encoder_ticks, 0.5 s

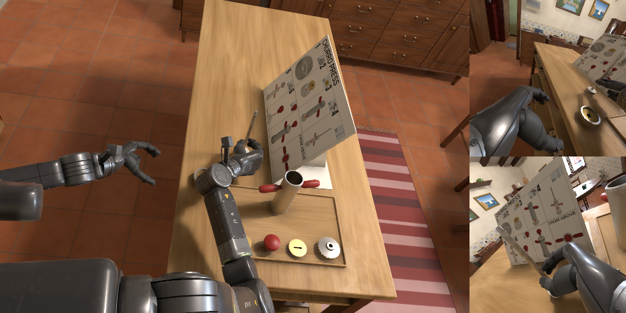R joints 12 30 -11 95 -32 -63 146, 562 -456 72, 93 -10 -36, -12 -99 -3, 9, tips 15 33 124, 22 57 126, 8 57 125, -10 43 56, -22 42 51. L joints 58 11 -83 83 24 -33 103, 491 -182 50, -7 -76 -64, -100 9 0, 82, tips 15 2 124, 23 -95 126, 6 -95 125, -10 -40 66, -21 -39 60. Torso joints 340. Base. Camera -114 -191 888, 59 -21 -78, -12 -98 17
2189,2389,1925,3131,1686,1326,3710,9,15,33,124,22,57,126,8,57,125,-10,43,56,-22,42,51,2706,2174,1101,2997,2325,1668,3223,82,15,2,124,23,-95,126,6,-95,125,-10,-40,66,-21,-39,60,340,0,0,2048

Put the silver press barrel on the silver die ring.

2114,2419,1962,3275,1714,1260,3674,31,15,24,124,23,70,126,7,69,125,-10,40,64,-21,40,57,2706,2175,1102,2997,2325,1667,3223,82,15,2,124,23,-95,126,6,-95,125,-10,-40,66,-21,-39,60,339,0,0,2048
